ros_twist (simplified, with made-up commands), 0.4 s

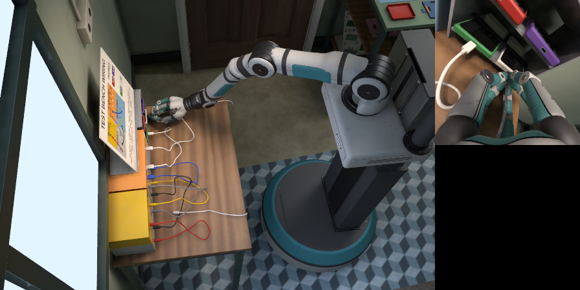R 797 -275 821, 94 3 -33, -4 -98 -18, 8, tips 0 -12 147, 10 -3 147, 7 10 146, -6 9 146, -9 -3 146. Base. Camera 626 781 2360, -5 -49 -87, -99 11 0

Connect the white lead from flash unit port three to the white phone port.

twist: {linear: {x: 0.021, y: 0.001, z: 0.001}, angular: {x: -0.10, y: 0.02, z: 0.05}}
gripper: {position: 0.000}
thumb: {thumb_x: 0.000, thumb_y: 0.000, thumb_z: 0.000}
index: {index_x: 0.000, index_y: 0.000, index_z: 0.000}
middle: {middle_x: 0.000, middle_y: 0.000, middle_z: 0.000}
ring: {ring_x: 0.000, ring_y: 0.000, ring_z: 0.000}
little: {little_x: 0.000, little_y: 0.000, little_z: 0.000}
cmd_vel: {linear: {x: 0.000, y: 0.000}, angular: {z: 0.000}}
